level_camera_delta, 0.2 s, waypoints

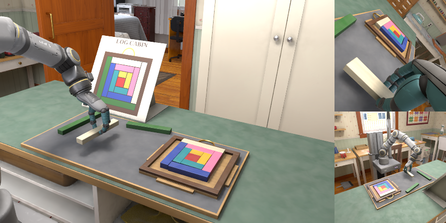R -187 399 787, -1 100 0, 84 1 -54, 20, tips 13 21 105, 18 53 106, 3 54 106. Base. Camera 466, 1 39 92, 100 -4 0

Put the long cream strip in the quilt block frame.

R572491474500498500485t501508498i500493498m500497499 B500500500
